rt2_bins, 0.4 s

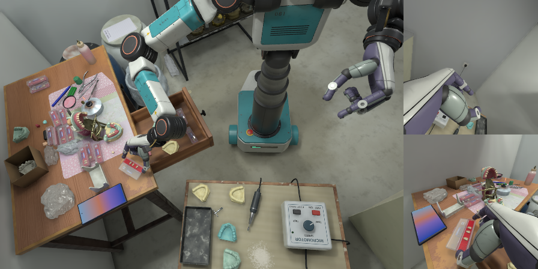R 482 -511 798, 54 -29 -79, -48 -88 -1, 47, tips 16 5 122, 15 101 119, 7 33 73, -8 29 66, -17 31 59. L 466 37 1129, 41 -81 -42, -85 -51 13, 14, tips 15 -23 122, 15 -68 123, 7 -37 87, -9 -31 79, -18 -32 70. Camera 758 -162 1573, -45 -14 -88, -7 99 -12

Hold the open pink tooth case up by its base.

0 131 129 128 128 128 128 167 128 128 128 128 128 128 128 128 128 128 128 128 128 128 128 129 129 128 128 128 128 245 129 123 126 129 134 127 128 128 127 128 128 126 128 129 127
